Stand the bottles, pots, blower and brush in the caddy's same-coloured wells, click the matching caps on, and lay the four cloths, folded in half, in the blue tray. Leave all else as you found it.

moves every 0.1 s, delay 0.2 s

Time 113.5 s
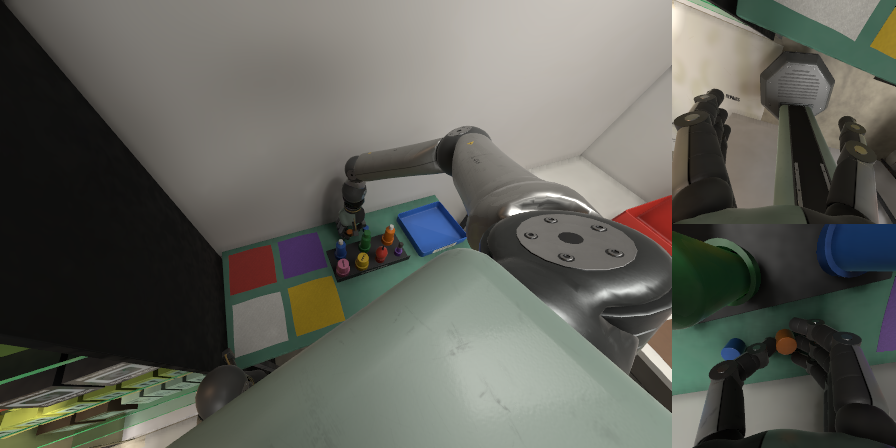C555 R512696378500600500402500482017t500485643i523513645m500520647r477513645e561578348 L452675250500600500584500555126t500576645i523426647m500426647r477426647e419626168

Rt500506498i500500501m500485496r500500501
Rt500503499i500502501m500487496r500502501
R499495500t500502500i500503502m500488497r500503502
R499488500t500501500i500504501m500489497r500504501
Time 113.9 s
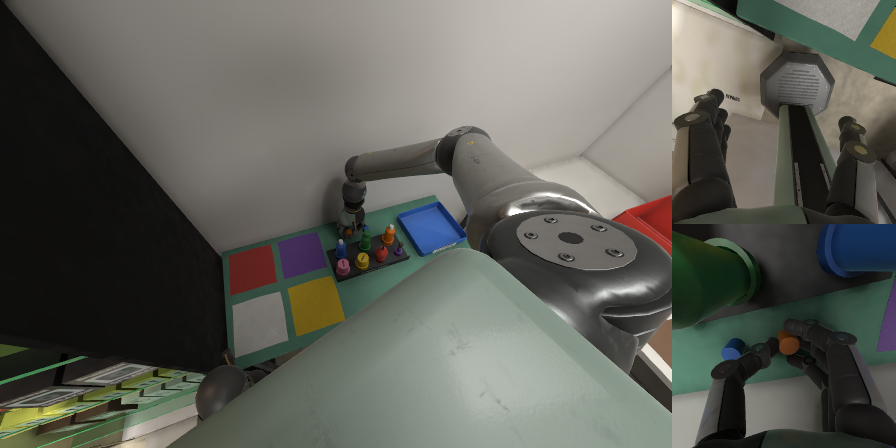C555 R512696378500600500402500482017t500487643i523509644m500522648r477509643e561578348 L452675250500600500584500555126t500576645i523426647m500426647r477426647e419626168

R499481501t500501500m500491497r500504501
R499475500t500501500i500503501m500492498r500503501
R499469500t500501500i500503501m500493498r500503501
R498465500t500501500i500502501m500492498
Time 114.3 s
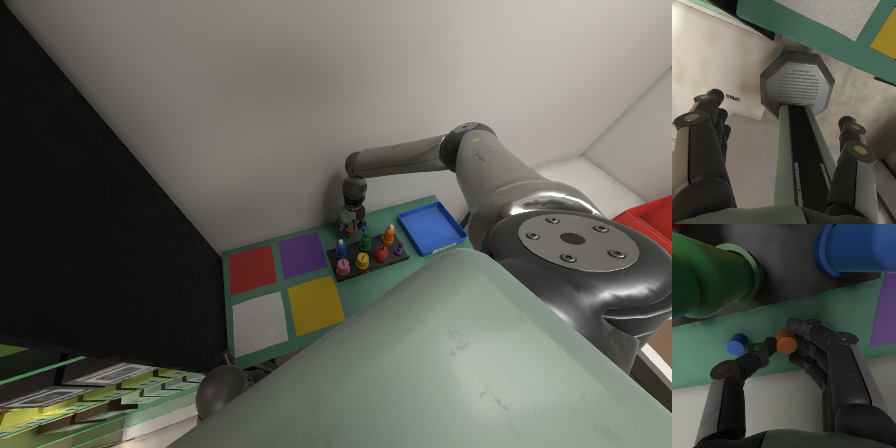C555 R512691378500600500402500482018t500484644i523512645m500520647r477513645e563576348 L452675250500600500584500555126t500576645i523426647m500426647r477426647e419626168

R498464501m500494498e510480502
R499464500
R502465499t500502499
R508469498
